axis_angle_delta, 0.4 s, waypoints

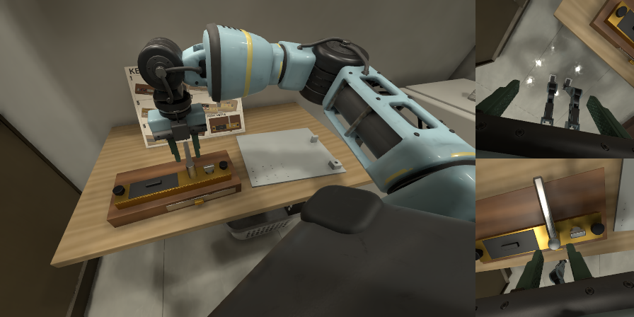R 529 -168 158, 1 0 -100, -36 -93 0, 38. L 404 154 283, 0 0 -100, 0 -100 0, 110. Base. Head -40 43. Camera 198 -54 450, 55 -47 -69, -65 -76 0

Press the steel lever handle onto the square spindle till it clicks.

right position: -1.2 0.4 6.1; rotation: -0.44 0.89 0.09 0.1
left position: 0.0 0.0 0.0
base: 0.0 0.0 0.0
